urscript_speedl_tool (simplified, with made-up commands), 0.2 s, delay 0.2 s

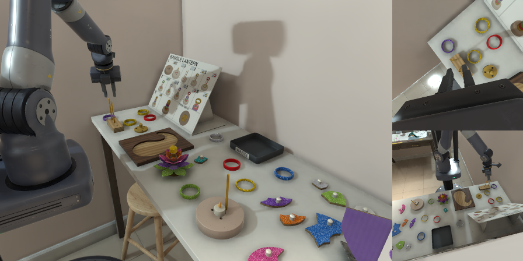R -364 331 1044, -7 94 33, 98 0 21, 24. Base. Camera 1286, 0 44 90, 100 0 0

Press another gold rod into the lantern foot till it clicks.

speedl(in_tool([-0.023, 0.002, 0.064, 0.00, 0.00, 0.00]), a=5)
rq_move(200)
set_base([0.000, 0.000, 0.00])
